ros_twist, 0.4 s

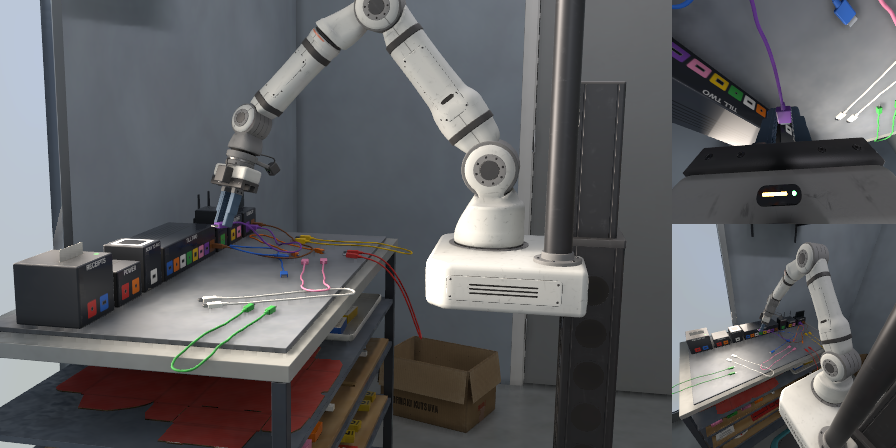R 625 63 131, 20 29 -94, -83 55 -1, 20. Base. Camera -19 1758 434, 22 -96 -17, -97 -23 0

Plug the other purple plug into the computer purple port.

twist: {linear: {x: 0.007, y: -0.180, z: 0.000}, angular: {x: 0.02, y: 0.00, z: -1.20}}
gripper: {position: 0.000}
cmd_vel: {linear: {x: 0.000, y: 0.000}, angular: {z: 0.000}}
